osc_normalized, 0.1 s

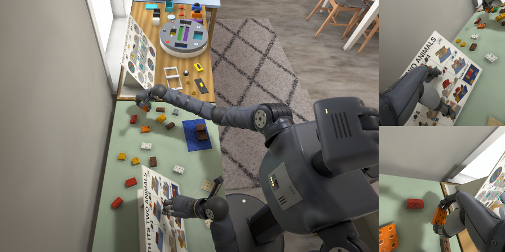R 478 -675 57, 0 0 -100, 60 -80 0, 42, tips 15 15 124, 24 72 126, 7 73 125, -9 40 59, -21 40 54. L 420 -60 202, 0 0 -100, -82 57 0, 96, tips 15 12 123, 21 -106 124, 4 -106 125, -13 -107 122, -28 -104 102. Base. Camera 533 179 1159, -20 -52 -83, -96 25 8

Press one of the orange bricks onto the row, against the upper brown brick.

[-0.090, 0.052, 0.023, 0.008, 0.007, 0.170, 0.43, 0.000, 0.000, 0.000, 0.000, 0.000, 0.000, 0.000, 0.000, 0.000, 0.000, 0.000, 0.000, 0.000, 0.000, 0.000, 0.000, 0.000, 0.000, 0.000, 0.000, 0.000, -1.00, 0.000, 0.000, 0.000, 0.000, 0.000, 0.000, 0.000, 0.000, 0.000, 0.000, 0.000, 0.000, 0.000, 0.000, 0.000, 0.000, 0.000, 0.000]
